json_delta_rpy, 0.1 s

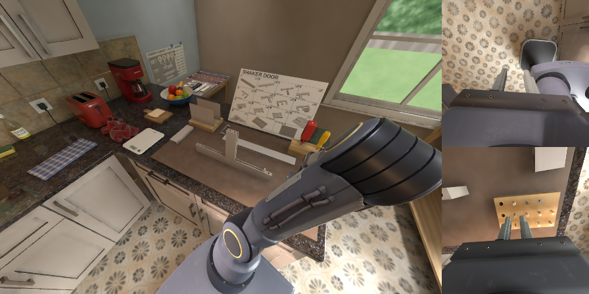R 12 -502 985, 0 -1 -100, -97 -26 0, 18. L 199 329 1127, 0 0 -100, 0 -100 0, 36. Base. Head -46 45. Camera 26 -59 1593, 49 -51 -70, -72 -69 0

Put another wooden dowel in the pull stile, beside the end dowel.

{"right": {"position": {"x": 0.2, "y": -0.3, "z": -2.6}}}
